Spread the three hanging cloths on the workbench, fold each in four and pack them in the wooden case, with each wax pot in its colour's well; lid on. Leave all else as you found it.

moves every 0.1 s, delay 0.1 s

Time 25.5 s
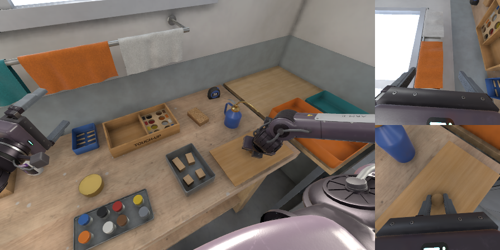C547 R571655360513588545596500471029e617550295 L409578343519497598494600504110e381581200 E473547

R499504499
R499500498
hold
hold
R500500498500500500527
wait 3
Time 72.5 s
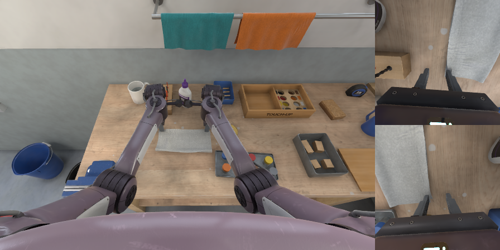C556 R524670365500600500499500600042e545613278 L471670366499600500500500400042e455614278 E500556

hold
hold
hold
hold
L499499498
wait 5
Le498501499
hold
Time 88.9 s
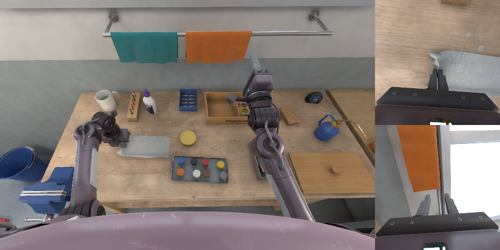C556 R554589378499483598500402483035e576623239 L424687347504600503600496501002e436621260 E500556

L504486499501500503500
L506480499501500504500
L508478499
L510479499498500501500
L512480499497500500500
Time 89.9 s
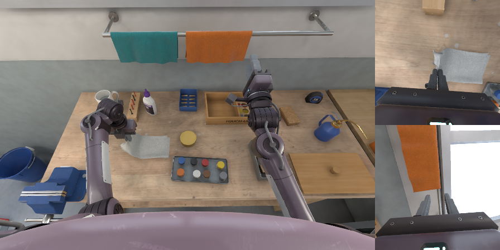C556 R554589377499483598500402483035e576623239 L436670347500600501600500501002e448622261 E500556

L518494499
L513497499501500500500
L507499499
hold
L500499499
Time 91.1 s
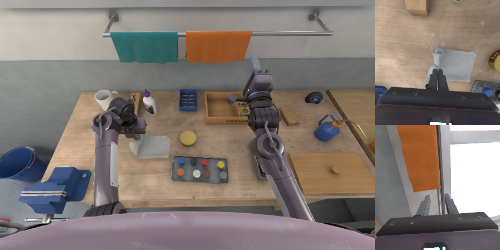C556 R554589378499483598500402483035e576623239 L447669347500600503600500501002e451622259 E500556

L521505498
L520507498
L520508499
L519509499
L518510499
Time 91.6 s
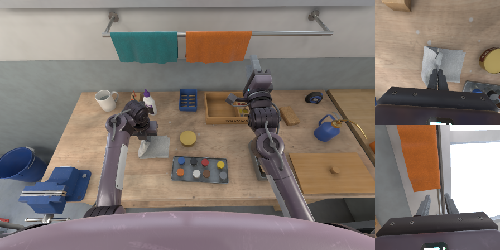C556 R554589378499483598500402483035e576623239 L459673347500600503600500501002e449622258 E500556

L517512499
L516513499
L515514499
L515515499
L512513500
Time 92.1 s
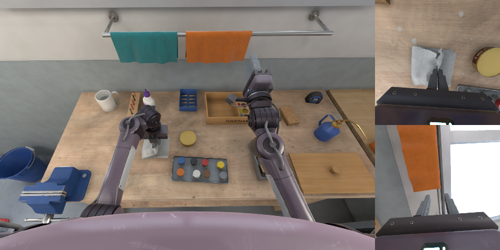C556 R554589378499483598500402483035e576623239 L468680346500600503600500501002e447622260 E500556

L508509500
L504505499
hold
hold
hold
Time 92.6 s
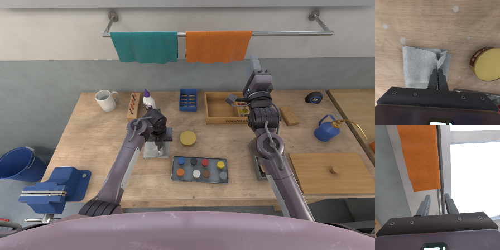C556 R554589378499483598500402483035e576623239 L471684347500600503600500501002e446622261 E500556

hold
L500499499501500500522
hold
L501499499
L502499499
L505498499
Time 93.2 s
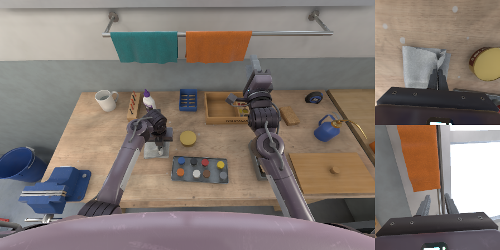C556 R554589378499483598500402483035e576623239 L472684347500600504600500501015e446622260 E500556

L507498499
L509498499
L509499499
L508499499
L508499499
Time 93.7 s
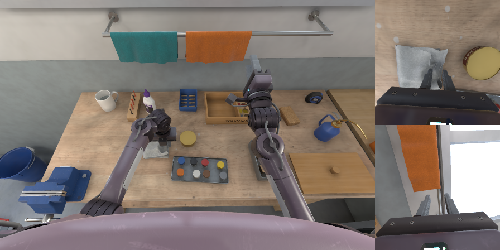C556 R554589378499483598500402483035e576623239 L476683347500600504600500501024e447622261 E500556

L509499499
L508500499
L508501499
L507501499
L506501499
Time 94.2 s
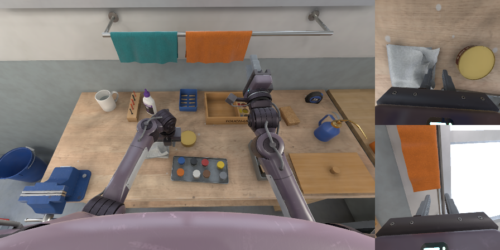C556 R554589378499483598500402483035e576623239 L481684347500600504600500501024e448621263 E500556

L505501499
L503500499
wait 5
L499499499
hold
L499500499
L499500499
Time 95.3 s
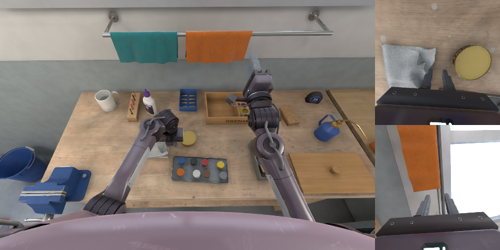C556 R554589378499483598500402483035e576623239 L483684347500600504600500501024e448621263 E500556

hold
hold
L501491499500501499524
L501483499
L494476499500500500500
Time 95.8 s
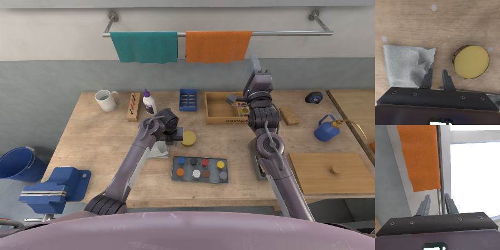C556 R554589378499483598500402483035e576623239 L483681347501600504600499500024e450621262 E500556

L484473499
L474478500
L467486500
L463493500
L462498501e497499503
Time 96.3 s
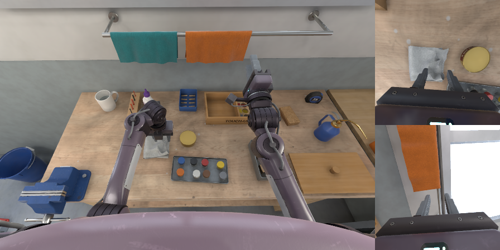C556 R554589378499483598500402483035e576623239 L469671347501600504600499501048e451622259 E500556

L462502500
L464504500
L471505499
L480504499
L489502499
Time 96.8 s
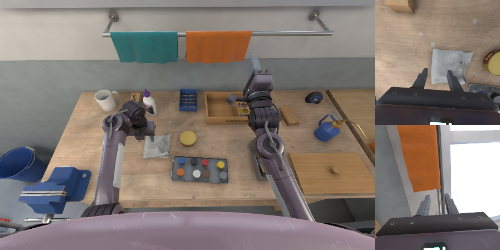C556 R554589378499483598500402483035e576623239 L452673347501600504600499501048e448622259 E500556

hold
hold
hold
hold
L501504498500500499495
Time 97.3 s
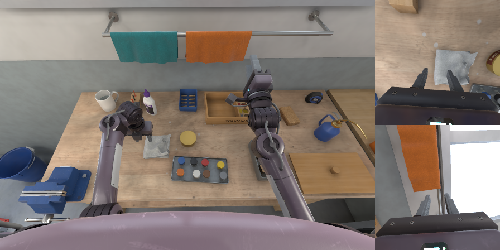C556 R554589378499483598500402483035e576623239 L451674348500600504600500501048e448622259 E500556

L501509496499500497500
L502515495499500495500
L503518496500500495500
L502520497500500496500
L500520498500500498495
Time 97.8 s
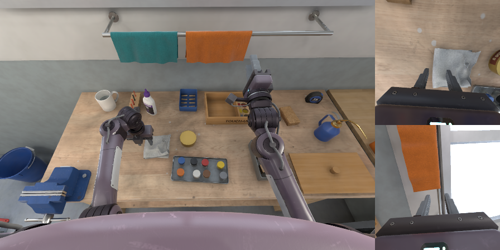C556 R554589378499483598500402483035e576623239 L452682346508600502600492501043e447623258 E500556

L500516499501500499500
L500511499
L500505498
hold
hold
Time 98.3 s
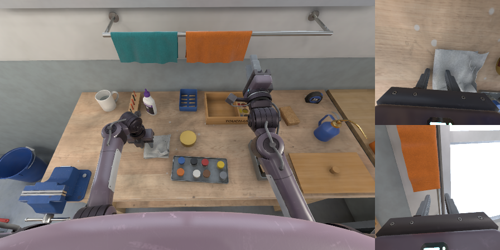C556 R554589378499483598500402483035e576623240 L452687347508600504600492501038e444623259 E500556

hold
L500503498500500499495
hold
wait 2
L502503498499500499495
hold
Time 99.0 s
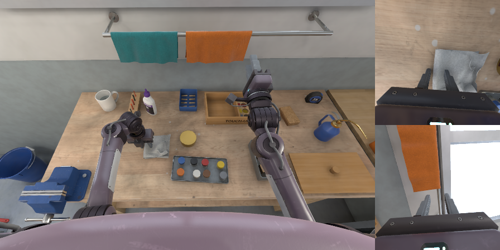C556 R554589378499483598500402483035e576623240 L452687347508600503600492501029e444623259 E500556

L503503498500500499495
hold
L503503498500500499495
hold
L503502498500500499495
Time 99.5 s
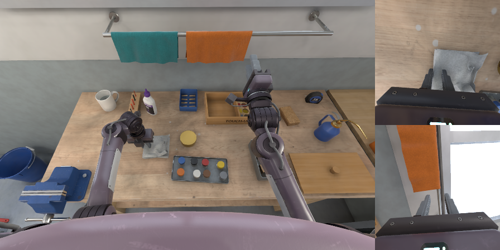C556 R554589378499483598500402483035e576623240 L452687347507600503600493501021e444623259 E500556

hold
L502502498500500499495
hold
L501503498500500499496
hold
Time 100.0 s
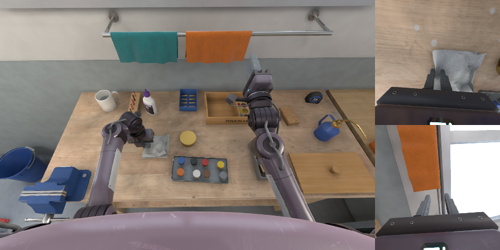C556 R554589378499483598500402483035e576623239 L452687347508600503600492501011e444623259 E500556

L500503498500500500497
hold
L500503498500500500497
hold
hold
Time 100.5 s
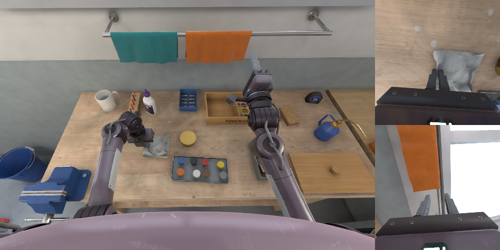C556 R554589378499483598500402483035e576623240 L452687347509600504600491501006e444623259 E500556

hold
hold
Le504501497
Le508502493
Le508502493
hold
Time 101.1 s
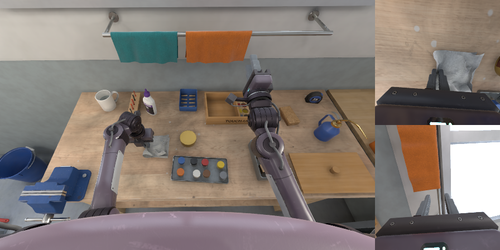C556 R554589378499483598500402483035e576623240 L452687347509600504600491501006e447623257 E500556

Le505500496
hold
Le506500498
hold
Le506500501
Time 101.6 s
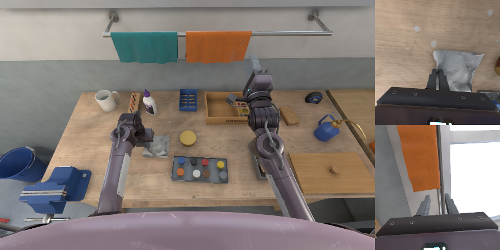C556 R554589378499483598500402483035e576623240 L452687347509600504600491501006e450623255 E500556

hold
L500503497499500501500e505499503
L501498497499502502500
L503492497499505503500
L505482499500508504500
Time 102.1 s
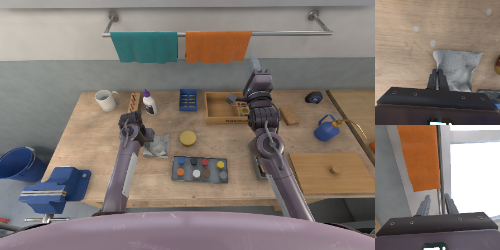C556 R554589378499483598500402483035e576623239 L453685346507600503600494497004e451623255 E500556

L507473500501511506497
L507473500501514506500
L506477500501516504500
L506481501502517502505
L506484502503517501500
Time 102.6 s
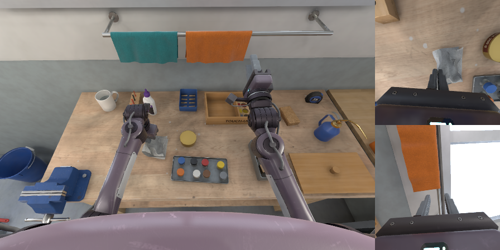C556 R554589378499483598500402483035e576623239 L456672347499600505596502471003e445623255 E500556

L505487501503517501500
L505488500502517501500
L505488500502516501500
L505488501503516501500
L505489501502517501500
